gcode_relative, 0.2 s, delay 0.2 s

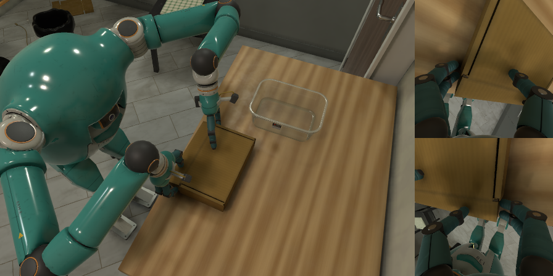R 444 -73 39, 4 37 -93, 12 -92 -37, 54, tips 0 -36 145, 12 35 147, -12 36 146. L 471 110 39, 27 -23 -93, 40 -86 32, 90, tips 0 54 145, 12 -53 147, -12 -53 147. Base. Camera 717 -402 818, -27 51 -82, 88 47 1

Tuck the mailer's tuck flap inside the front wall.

T1 G91 G1 X0.0 Y0.0 Z-0.5 A0.0 B0.0 C0.0 S50.4
T2 G91 G1 X0.0 Y0.0 Z0.0 A0.0 B0.0 C0.0 S74.9
